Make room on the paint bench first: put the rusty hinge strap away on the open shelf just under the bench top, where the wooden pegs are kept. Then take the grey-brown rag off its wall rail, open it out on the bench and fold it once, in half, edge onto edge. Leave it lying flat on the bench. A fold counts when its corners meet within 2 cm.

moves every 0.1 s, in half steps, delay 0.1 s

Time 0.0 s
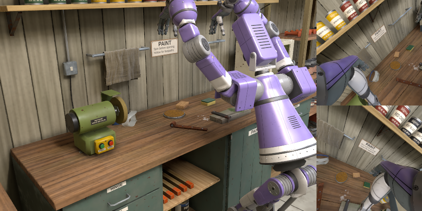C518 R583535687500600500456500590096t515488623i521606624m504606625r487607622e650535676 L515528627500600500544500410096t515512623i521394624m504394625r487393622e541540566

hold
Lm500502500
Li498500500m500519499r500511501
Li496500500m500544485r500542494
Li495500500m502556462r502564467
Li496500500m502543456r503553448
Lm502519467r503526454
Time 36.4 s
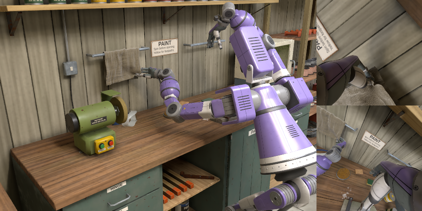C518 R581555691502600496456505590096t515488623i521606624m504606625r487607622e649552681 L465599721400500500500500400000t514454623i522448626m504450626r487452622e523634634

hold
hold
R507506515495496507500t500501501i500499501m500498500r500498500 L506492489505510497500
R514512530491494514500t500507501i500493501m500493500r500493500 L511482475509522494500
R523518542487492519500t500511501i500488501m500488500r500488500 L515474464513530493500e464502434
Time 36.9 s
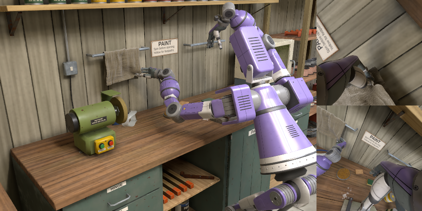C518 R581555692500600495455505589096t515488623i521605624m504606625r487606622e650553682 L465599721400500502498502400000t514454623i522448626m504450626r487452622e523634633

R523520542485490519500t500514501i500486501m500488500r500488500 L519470462515532491500
R521524545485490519500t500513500i500488500m500488500r500488500 L520468457514532487500
R519524545484490522500t500512500i500489500m500488500r500488500 L520468457513532485500
R520526547484490522500t500513500i500489500m500488500r500488500 L522468457511532484500
R519526545484490522500t500513500i500489500m500488500r500488500 L524468458509532484500
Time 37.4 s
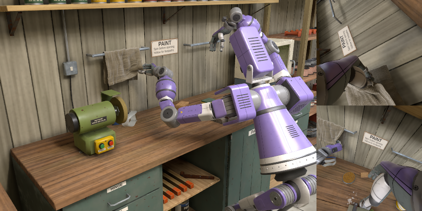C518 R586561703484597482447507584066t515506624i521587626m504589625r488588622e662563697 L470592711405508530471515405000t514454623i522448626m504450626r487452622e515634616

R519528543484492520500t500501500i500500499m500499500r500494500 L526466458509532482500
R518532541482492520500t501510499i500495499m500497499r500495500 L528464458506532478500
R516532538482492520500t500499500i500497500m500498500r500498500 L531464459504532477500
R514532538482492522500t500503500m500495500r500497500 L533464461502530477500
R511536535482492520500t499501500i500497500m500496500e535556524 L535464460499530476500
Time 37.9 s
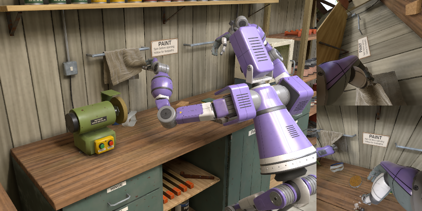C518 R590568713469588465438509578044t516519624i521577625m504579625r488577622e672578707 L478583702420520556450528418000t514454623i522449626m504450626r487452622e510628601

R511538533482492520500t500509499i500496500m500498500e536554519 L537466462495528473500
R509538527482492520500t501522495i500488498m500495499r500499500 L542466463491526473500
R507540525484494520500t500502500i500499500m500499500 L544466465489526474500
R504542520483496518500t500493501i500503500m500499500 L546468466486524472500
R501542516483496518500 L549468468484520471500
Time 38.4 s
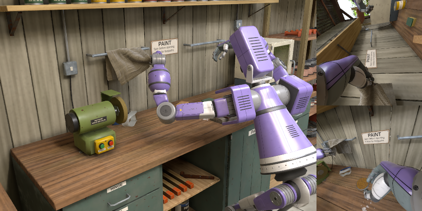C518 R592577720457574449431509572023t516532622i521567624m504573625r488575622e681593712 L490575692443539572438537430000t514454623i522449626m504450626r487452622e509620597

R498544511485496517500 L551468471480518471500
R495544507485496515500 L554468473478516472500
R494544501487496515500 L555472477476514474500
R491544498489498515500 L555474479476510474500
R490544492489498515500 L557476480474508473500
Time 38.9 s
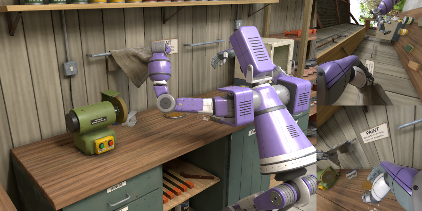C518 R591588723449560438428509568039t515519624i521574625m504574625r488575622e686607714 L504568685467563570438541433000t513454623i522449626m504450626r487452622e509610604

R488540490490500512500 L556476483474504473500
R485540487492500512500 L555478487474502473500
R484542483492500512500 L555480489472500473500
R484540481494500509500e519534492 L555484491472498473500
R484536479496502509500 L553484491474496473500
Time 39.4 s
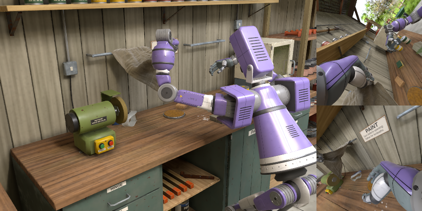C518 R587598719443548433426506567039t515519624i521574625m504574625r488575622e690619713 L520563680488584553445539426000t513454623i522449626m504449627r487452622e512599612

R481536475496502509500 L552486494476494472500
R480538473496502509500 L550488494476492472500e512470510
R483534475497502507500 L546490497478490472500e508470500
R483530475497502507500 L542490498480490473500e507478503
R485522476499502506500 L538492498483490477500
